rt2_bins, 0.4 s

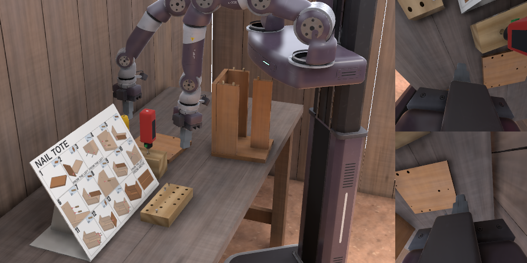R 541 -297 866, 0 0 -100, 75 -66 0, 0. L 390 -14 868, 8 -5 -100, 43 -90 8, 0. Base. Camera 738 1562 1663, -22 -88 -42, -97 24 0

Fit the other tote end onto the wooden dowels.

0 128 128 126 128 128 128 254 118 79 124 131 137 169 255 128 128 128
